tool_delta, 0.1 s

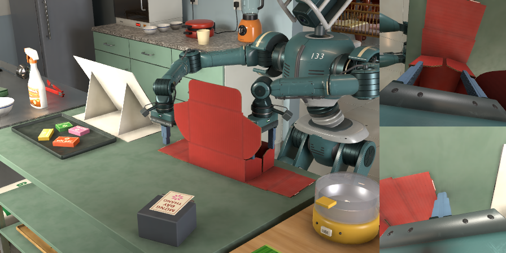R -112 761 1855, 0 100 1, -73 0 68, 0. L 208 690 1579, 0 100 2, -70 1 -72, 93. Base. Camera 777, -1 36 93, 100 3 0

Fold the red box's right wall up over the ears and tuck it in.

R502500509 L502499517500501500501
